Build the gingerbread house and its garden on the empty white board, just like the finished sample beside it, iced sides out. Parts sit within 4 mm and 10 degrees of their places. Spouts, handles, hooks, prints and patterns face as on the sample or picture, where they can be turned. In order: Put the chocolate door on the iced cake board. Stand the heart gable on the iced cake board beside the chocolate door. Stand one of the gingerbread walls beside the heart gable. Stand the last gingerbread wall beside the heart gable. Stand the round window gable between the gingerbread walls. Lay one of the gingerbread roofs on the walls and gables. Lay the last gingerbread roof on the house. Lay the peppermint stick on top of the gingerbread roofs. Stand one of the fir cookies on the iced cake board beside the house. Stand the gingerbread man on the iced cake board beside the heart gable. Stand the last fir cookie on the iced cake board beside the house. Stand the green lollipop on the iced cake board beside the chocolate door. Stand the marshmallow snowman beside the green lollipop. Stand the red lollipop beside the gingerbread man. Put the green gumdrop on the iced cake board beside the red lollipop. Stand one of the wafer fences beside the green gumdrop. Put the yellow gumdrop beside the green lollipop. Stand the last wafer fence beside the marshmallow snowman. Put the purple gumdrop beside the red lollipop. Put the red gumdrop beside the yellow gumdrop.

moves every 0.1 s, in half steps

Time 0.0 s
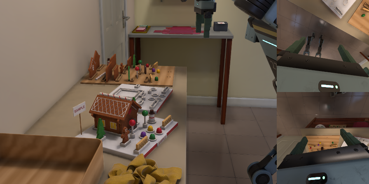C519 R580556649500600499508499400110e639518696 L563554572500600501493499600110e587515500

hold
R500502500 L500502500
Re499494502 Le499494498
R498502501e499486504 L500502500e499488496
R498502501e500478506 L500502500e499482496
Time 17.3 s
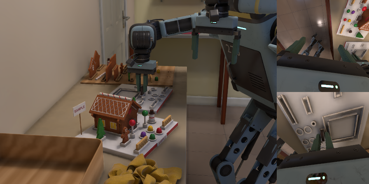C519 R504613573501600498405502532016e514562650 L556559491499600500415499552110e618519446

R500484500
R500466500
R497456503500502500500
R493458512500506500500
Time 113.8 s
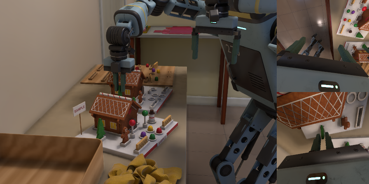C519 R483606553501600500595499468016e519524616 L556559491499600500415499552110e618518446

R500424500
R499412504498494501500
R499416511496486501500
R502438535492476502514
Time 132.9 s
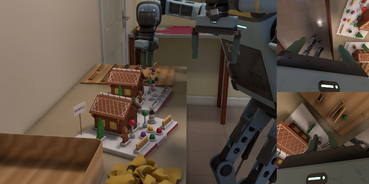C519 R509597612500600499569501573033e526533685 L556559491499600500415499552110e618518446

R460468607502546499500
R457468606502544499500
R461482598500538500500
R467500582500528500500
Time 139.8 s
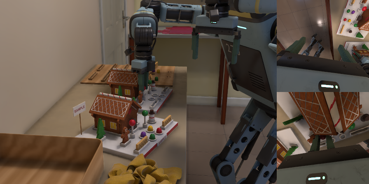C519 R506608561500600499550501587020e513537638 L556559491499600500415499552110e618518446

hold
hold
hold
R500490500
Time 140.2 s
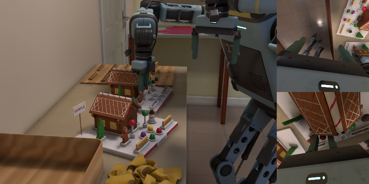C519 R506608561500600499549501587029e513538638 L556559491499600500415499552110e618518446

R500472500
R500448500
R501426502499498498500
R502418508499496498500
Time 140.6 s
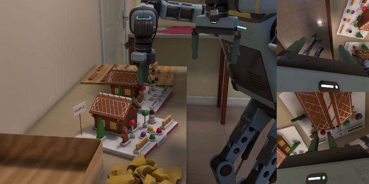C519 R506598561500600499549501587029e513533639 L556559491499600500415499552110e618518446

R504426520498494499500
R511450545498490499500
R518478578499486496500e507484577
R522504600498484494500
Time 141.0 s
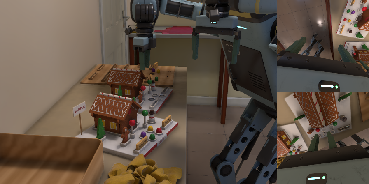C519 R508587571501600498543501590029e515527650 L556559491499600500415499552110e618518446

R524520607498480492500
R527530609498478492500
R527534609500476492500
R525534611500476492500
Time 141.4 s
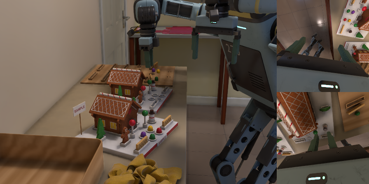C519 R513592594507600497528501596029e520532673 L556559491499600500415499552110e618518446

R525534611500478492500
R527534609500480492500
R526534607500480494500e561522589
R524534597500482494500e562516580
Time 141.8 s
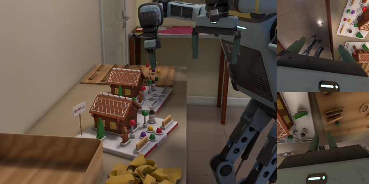C519 R518600618512599497512501599029e531538694 L556559491499600500415499552110e618518446

R519532582499488496500
R513530559499494498500
R507528533501496498500
R502520514
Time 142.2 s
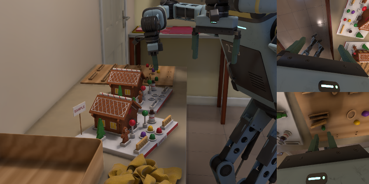C519 R521606631514599498506502600029e541542704 L556559491499600500415499552110e618518446

hold
hold
hold
R502514499501500502500
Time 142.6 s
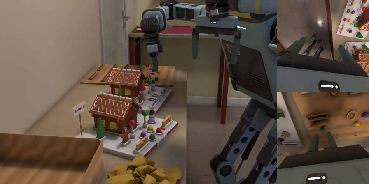C519 R521607632514599498506501600029e541542705 L556559491499600500415499552110e618518446

R501530498
R501542498
R500544500500502500500
R500536500
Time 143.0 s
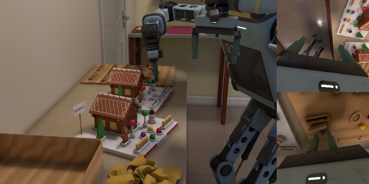C519 R521615631514599498506501600029e540545704 L556559491499600500415499552110e618518446

R500522500
R500510500
R500504500
hold
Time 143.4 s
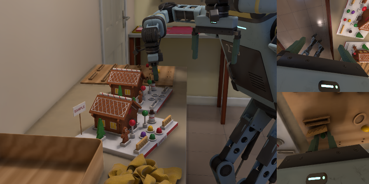C519 R522618631514599498506501600029e540546704 L556559491499600500415499552110e618518446

R500500500500500500485
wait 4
R500500500500500500497
hold
hold
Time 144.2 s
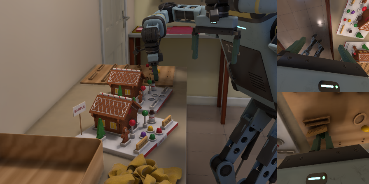C519 R522618631514599498506501600016e540546704 L556559491499600500415499552110e618518446

R500482500
R500462500
R499444496501496502500
R499434490500492500500
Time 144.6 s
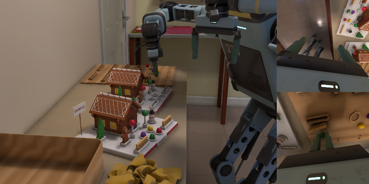C519 R521611631513599498505501600016e540544704 L556559491499600500415499552110e618518446

R501440460500486500500e470472469
R501458429502478499500
R499478401502470499500
R499492386500462500500
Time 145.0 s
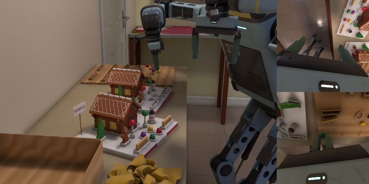C519 R522602618513599501490500599016e530539693 L556559491499600500415499552110e618518446

R499500380500458500500e428484379
R499502380500454500500
R499502380500454500500
R499504380499454498500
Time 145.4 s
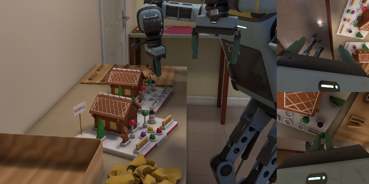C519 R522602592513599506458500591016e516537666 L556559491499600500415499552110e618518446

R499502380498458501500
R500504384498462501500e486500377
R500510398500468500500
R498520420500476500500
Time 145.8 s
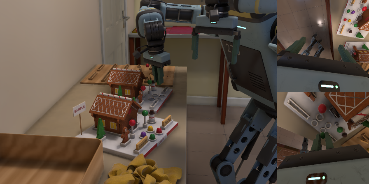C519 R522603568511599509434500575016e513538640 L556559491499600500415499552110e618518446

R498538451498486501500
R498552480498494501500
R497548497
R498534501
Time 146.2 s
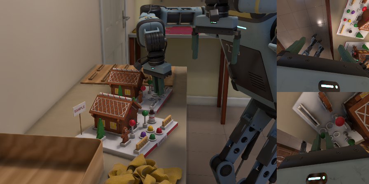C519 R522612561511599510429501570016e513543632 L556559491499600500415499552110e618518446

R501518502
hold
hold
hold
R500502500
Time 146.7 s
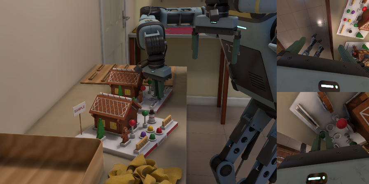C519 R522614561510599509429501570016e513544632 L556559491499600500415499552110e618518446

R500504500498498501500
R500508500
R498510501500500500500
R498510501
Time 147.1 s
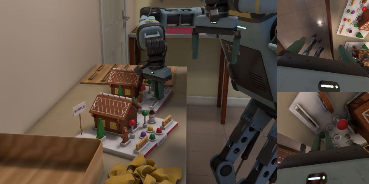C519 R522616561510599509429501570016e513545632 L556559491499600500415499552110e618518446

R499508498
hold
R500502500
hold
hold
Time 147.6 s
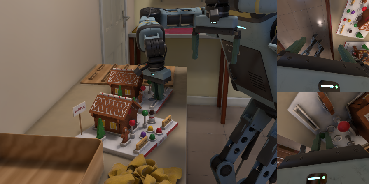C519 R522617561510599509429501570016e513546632 L556559491499600500415499552110e618518446

R500500500500500500510
hold
hold
hold
R500490500
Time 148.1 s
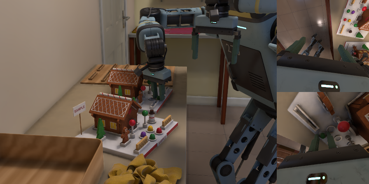C519 R522617561510599509429501570026e513546632 L556559491499600500415499552110e618518446

R500474500
R500452500
R501434502500504500500
R499432519498508501500
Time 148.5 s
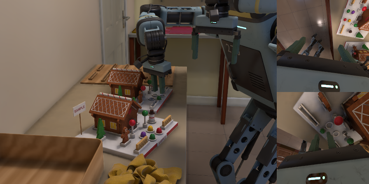C519 R522608561510599509429501571026e513541633 L556559491499600500415499552110e618518446

R496444543499514502500
R494464574499522502540e501472583
R493482600497530503540e506480610
R491494613495538505540
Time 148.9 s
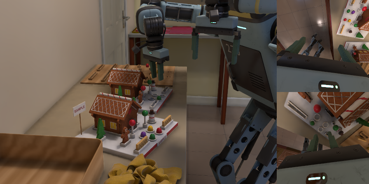C519 R520599575509599505441501581040e513535650 L556559491499600500415499552110e618518446

R490500617496542507527
R490504617498542507500
R490504617497542505500
R490502617499540504500
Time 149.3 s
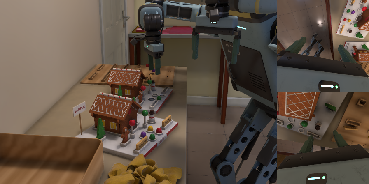C519 R518599601505600500469502595067e521537678 L556559491499600500415499552110e618518446

R490502617500536506500e567504610
R491506607500530506500
R492510590501524504500
R496516566502516501500
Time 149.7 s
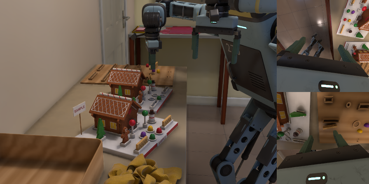C519 R516601623501600499492501600067e535539699 L556559491499600500415499552110e618518446

R496518538
R499516517500502500500
hold
R500502500
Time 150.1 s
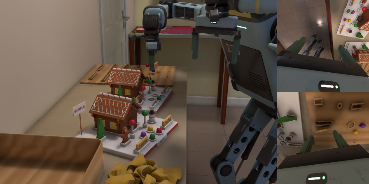C519 R515603629500600499496501600067e539541703 L556559491499600500415499552110e618518446

hold
hold
R498516501
R498532501501498502500
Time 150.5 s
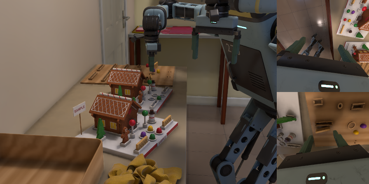C519 R515606629500600499495501600067e539541703 L556559491499600500415499552110e618518446

R498544501
R498548499
R499540498
R500526500
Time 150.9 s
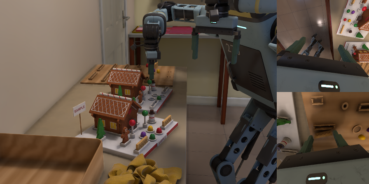C519 R515615628500600499495501600067e538544702 L556559491499600500415499552110e618518446

hold
hold
R500500500
R500500500500500500492
hold
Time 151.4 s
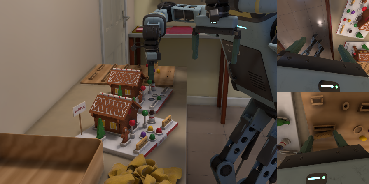C519 R515615628500600499495501600062e538545702 L556559491499600500415499552110e618518446

hold
hold
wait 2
R500484500
R500462500
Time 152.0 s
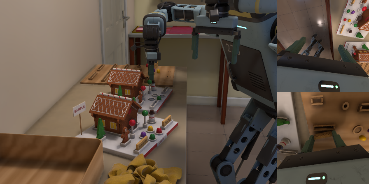C519 R515614628500600499495501600060e538544702 L556559491499600500415499552110e618518446

R499434498500502500500
R500418494e499468496
R501422473500504500500
R501436444500508500500
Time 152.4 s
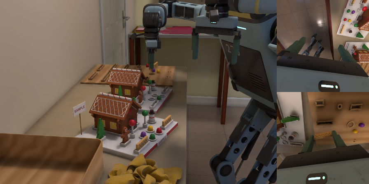C519 R515599626499600499496501600060e537539701 L556559491499600500415499552110e618519446

R500460411500512500500
R499484388502514499500
R500500377501514498500e430476385
R500506377500516500500
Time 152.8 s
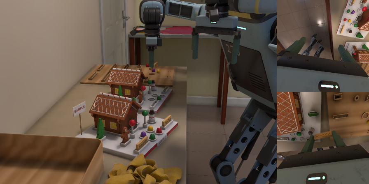C519 R515594604500600500506500600060e523533681 L556559491499600500415499552110e618518446

R498508378498518501500
R500512377498518501500
R500508377498516501500e471494377
R500510377500516500500
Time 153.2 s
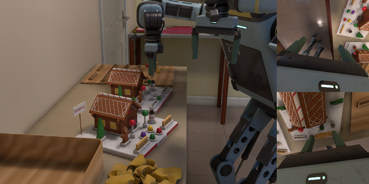C519 R515596578500600500519500598060e515532655 L556559491499600500415499553110e618518446

R501508379500516500500
R500508382498514501500
R500516396498512501500
R501526415499508502500
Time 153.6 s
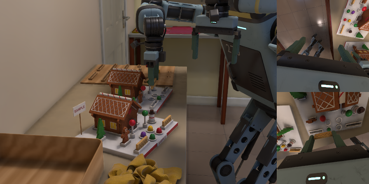C519 R516598553501600500529500596060e514534630 L556559491499600500415499552110e618518446

R500542448499504502500
R498554478498502501500
R497548497
R498534501
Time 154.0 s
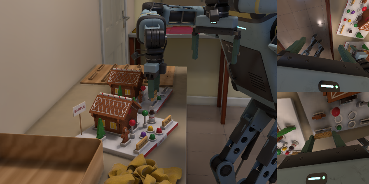C519 R516608546501600499532500595060e515540623 L556559491499600500415499552110e618518446

R500518500
R500506500
hold
hold
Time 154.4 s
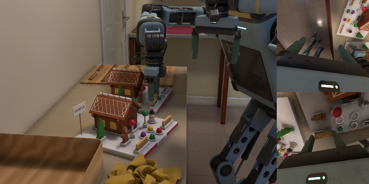C519 R516610546501600499531501595060e515541623 L556559491499600500415499552110e618518446

R501502502501500502500
R501504502
R500506500501500502500
R500510500
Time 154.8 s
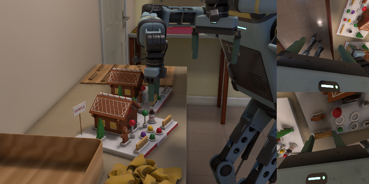C519 R516611546499600499531501595060e515541623 L556559491499600500415499552110e618518446

R500514500
R500516500
R500512500
R500508500
